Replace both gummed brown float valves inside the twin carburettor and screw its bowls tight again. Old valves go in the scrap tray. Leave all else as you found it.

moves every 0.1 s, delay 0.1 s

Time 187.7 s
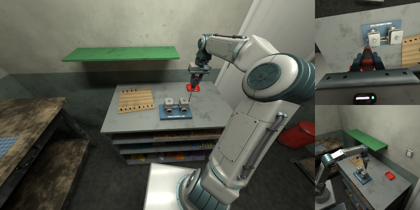C547 R559601386501600505401500510031e566536295

R498499501500556500500
R499499501500556500500
R499499502500557500500e492501507
R499500503500557500500
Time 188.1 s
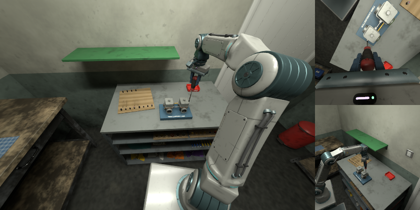C547 R559601386505600503441501580031e560535296

R500501503500557500500
R500500503500557500500
R500499502500557500500
R502499502500557500500
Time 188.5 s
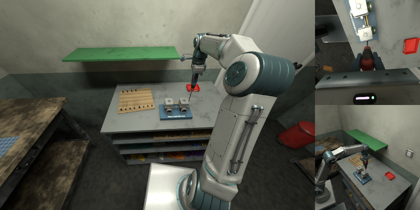C547 R559601388505600497531501595031e555537301

R502500502500557500500e496503506
R500500502500556499500
R501500501500556499500
R501500500500553500500
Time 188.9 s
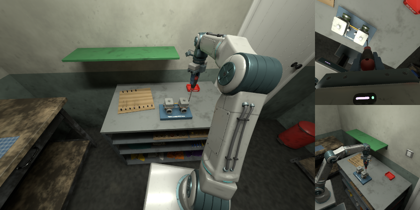C547 R559601388503600494586500551031e554538303

R502501500500534500500
R501503500
R500504500500502500500
R500503499
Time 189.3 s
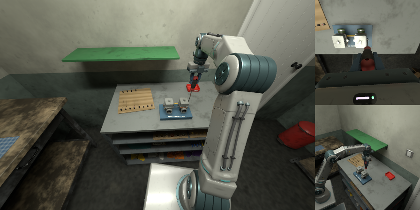C547 R559602388501600494599500512031e552538304

R501502498
R501501497
R501501497
R501501496
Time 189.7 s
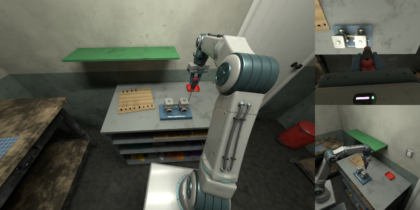C547 R560602388500600495599500512031e552538303

R501501496
R501501495
R501501495
hold
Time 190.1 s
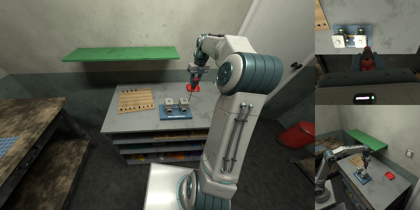C547 R560602387500600496599500512031e552537301

R500502500
R500503504
R500503504
R500503502
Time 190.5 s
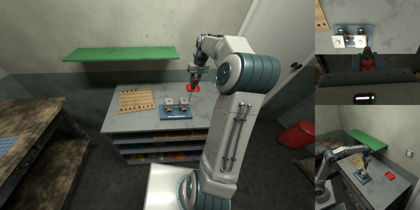C547 R560603388500600494599500512031e552537302

hold
hold
R500501500500477500500e505501498
R499501499500453500500
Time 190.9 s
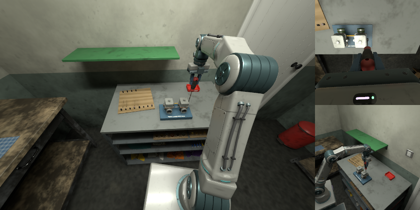C547 R560603388501600494599500515031e552538304

R499501499500443500500
R499501498500442500500
R499501498500442500500
R500501498500442500500e509497493
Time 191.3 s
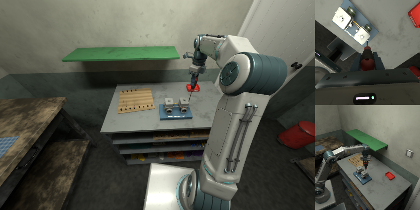C547 R559603387505600497547500588031e555537301

R500501498500442500500
R501502498500442500500
R501502498500443500500
R500502498500443499500e511499494
